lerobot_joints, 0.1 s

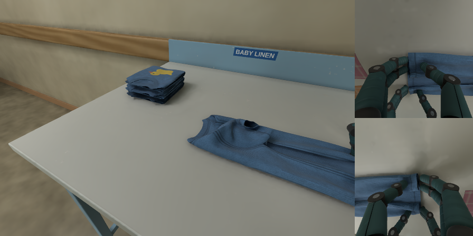R joints 67 61 -70 85 -92 76 -39, 486 -288 819, -6 7 -100, -25 -97 -5, 25, tips 0 -22 146, 12 20 147, -12 20 147. L joints 99 -20 -91 38 -92 68 155, 390 -264 819, 15 -5 -99, 24 97 -1, 24, tips 0 21 145, 12 -20 147, -12 -20 147. Torso joints 483. Base. Head 14 35. Camera 193 22 1055, 79 20 -58, 25 -97 0
{"right_j1.pos": 67.2, "right_j2.pos": 60.8, "right_j3.pos": -69.6, "right_j4.pos": 84.7, "right_j5.pos": -92.4, "right_j6.pos": 76.1, "right_j7.pos": -39.2, "right_grip.pos": 20, "right_thumb_x.pos": 0.0, "right_thumb_y.pos": -21.6, "right_thumb_z.pos": 145.7, "right_index_x.pos": 11.5, "right_index_y.pos": 20.4, "right_index_z.pos": 146.8, "right_middle_x.pos": -11.5, "right_middle_y.pos": 20.2, "right_middle_z.pos": 146.7, "left_j1.pos": 98.7, "left_j2.pos": -19.6, "left_j3.pos": -91.2, "left_j4.pos": 37.9, "left_j5.pos": -92.5, "left_j6.pos": 68.4, "left_j7.pos": 155.3, "left_grip.pos": 19, "left_thumb_x.pos": 0.0, "left_thumb_y.pos": 21.3, "left_thumb_z.pos": 145.1, "left_index_x.pos": 11.5, "left_index_y.pos": -20.1, "left_index_z.pos": 146.7, "left_middle_x.pos": -11.5, "left_middle_y.pos": -20.2, "left_middle_z.pos": 146.6, "t1.pos": 482.8, "forward.pos": 0.0, "left.pos": 0.0, "turn_left.pos": 0.0, "pan.pos": 14.4, "tilt.pos": 35.4}

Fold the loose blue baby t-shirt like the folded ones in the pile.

{"right_j1.pos": 67.2, "right_j2.pos": 60.5, "right_j3.pos": -69.6, "right_j4.pos": 84.6, "right_j5.pos": -92.4, "right_j6.pos": 76.0, "right_j7.pos": -39.0, "right_grip.pos": 4, "right_thumb_x.pos": 0.0, "right_thumb_y.pos": -8.0, "right_thumb_z.pos": 140.6, "right_index_x.pos": 11.5, "right_index_y.pos": 9.2, "right_index_z.pos": 143.2, "right_middle_x.pos": -11.5, "right_middle_y.pos": 9.2, "right_middle_z.pos": 143.2, "left_j1.pos": 98.6, "left_j2.pos": -19.2, "left_j3.pos": -91.3, "left_j4.pos": 38.6, "left_j5.pos": -92.6, "left_j6.pos": 68.2, "left_j7.pos": 155.5, "left_grip.pos": 2, "left_thumb_x.pos": 0.0, "left_thumb_y.pos": 6.7, "left_thumb_z.pos": 139.5, "left_index_x.pos": 11.5, "left_index_y.pos": -8.6, "left_index_z.pos": 142.7, "left_middle_x.pos": -11.5, "left_middle_y.pos": -8.6, "left_middle_z.pos": 142.5, "t1.pos": 482.4, "forward.pos": 0.0, "left.pos": 0.0, "turn_left.pos": 0.0, "pan.pos": 14.3, "tilt.pos": 35.4}
